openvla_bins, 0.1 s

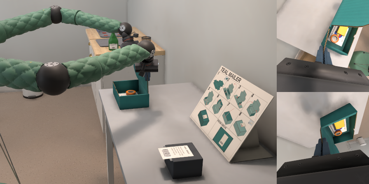R 46 -71 1638, 6 59 80, -100 1 7, 2. L -23 -187 1938, 28 95 -13, -89 21 -40, 2. Base. Camera 700, 0 -93 -36

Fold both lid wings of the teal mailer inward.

123 128 129 129 148 135 0 124 130 125 127 107 119 1 128 128 128
